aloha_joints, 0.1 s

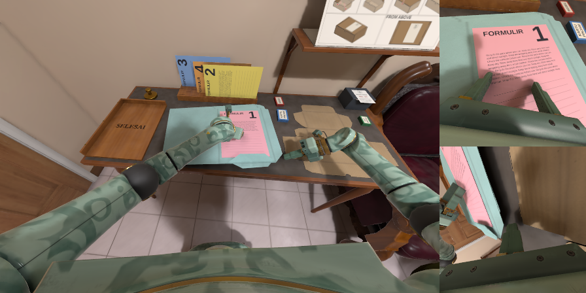R joints 27 49 -25 75 -103 86 -26, 473 -316 24, 12 74 -67, -7 -66 -74, 0. L joints 54 -5 -61 61 30 -62 -128, 616 -92 45, 61 -30 -73, -43 -90 0, 80. Torso joints 306. Base. Head -3 54. Camera 150 -4 572, 58 -3 -81, -5 -100 0
[0.945, -0.079, -1.073, 1.063, 0.532, -1.082, -2.227, 0.73, 0.471, 0.854, -0.442, 1.315, -1.805, 1.509, -0.447, 0.00, 0.306, 0.000, 0.000, 0.000, -0.051, 0.949]

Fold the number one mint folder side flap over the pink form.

[0.945, -0.084, -1.074, 1.041, 0.541, -1.066, -2.236, 0.73, 0.466, 0.835, -0.451, 1.356, -1.826, 1.478, -0.388, 0.00, 0.306, 0.000, 0.000, 0.000, -0.054, 0.947]
